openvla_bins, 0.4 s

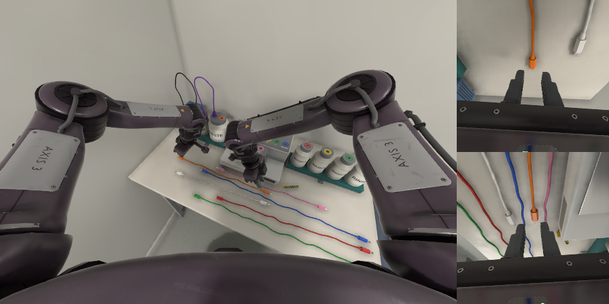R 138 131 653, 38 70 61, 42 -71 56, 22. L -221 3 751, -37 40 84, -47 70 -54, 26. Base. Head 0 52. Camera 673, 0 -61 -79

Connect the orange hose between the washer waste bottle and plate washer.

146 152 147 129 127 127 52 112 139 158 126 121 119 60 128 128 128 128 128
